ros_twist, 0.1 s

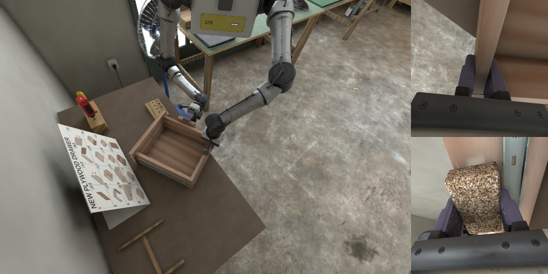R 414 -145 871, 92 -39 -1, -2 -2 -100, 54. L 538 -10 872, -1 -2 -100, -43 -90 2, 17. Base. Camera 1019 -53 1700, -53 1 -85, -5 100 5

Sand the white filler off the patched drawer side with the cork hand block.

right_twist: {linear: {x: 0.030, y: 0.065, z: -0.002}, angular: {x: 0.02, y: -0.02, z: -0.06}}
right_gripper: {position: 0.044}
left_twist: {linear: {x: 0.000, y: 0.000, z: 0.000}, angular: {x: 0.00, y: 0.00, z: 0.00}}
left_gripper: {position: 0.000}
cmd_vel: {linear: {x: 0.000, y: 0.000}, angular: {z: 0.00}}
